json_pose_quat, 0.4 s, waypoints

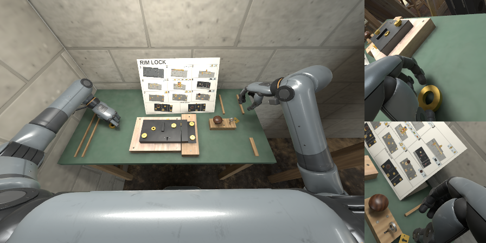R 482 -293 1039, 0 0 -100, 90 44 0, 28, tips 17 25 124, 26 69 125, 6 70 124, -13 40 67. L 497 390 858, -1 0 -100, 37 93 -1, 28, tips 17 -16 108, 27 -77 109, 6 -44 75, -13 -40 67. Base. Camera 121 -1 1454, 55 -1 -84, -1 -100 0
{"right": {"position": [0.482, -0.293, 1.039], "rotation": [0.003, 0.529, 0.848, -0.001], "gripper": 0.028, "thumb": [0.017, 0.025, 0.124], "index": [0.026, 0.069, 0.125], "middle": [0.006, 0.070, 0.124], "ring": [-0.013, 0.040, 0.067]}, "left": {"position": [0.497, 0.390, 0.858], "rotation": [0.006, -0.190, -0.982, 0.002], "gripper": 0.028, "thumb": [0.017, -0.016, 0.108], "index": [0.027, -0.077, 0.109], "middle": [0.006, -0.044, 0.075], "ring": [-0.013, -0.040, 0.067]}, "base": [0.000, 0.000, 0.000]}

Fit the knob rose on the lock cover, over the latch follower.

{"right": {"position": [0.481, -0.293, 1.039], "middle": [0.006, 0.070, 0.125]}, "left": {"position": [0.497, 0.391, 0.848], "rotation": [0.005, -0.190, -0.982, 0.000]}}
